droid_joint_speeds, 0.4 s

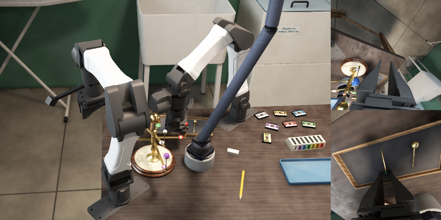R joints 76 10 119 53 93 -53, 164 -59 16, 3 -4 -100, -78 -63 0, 21. L joints 17 -21 109 79 83 -93, 282 257 177, 17 -17 -97, 91 -34 22, 24. Camera -591 815 946, 55 -59 -59, -71 -70 4

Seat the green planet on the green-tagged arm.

[0.00, 0.00, 0.00, 0.00, 0.00, 0.00, 0.79, 0.00, 0.00, 0.00, 0.00, 0.00, 0.00, 0.68]
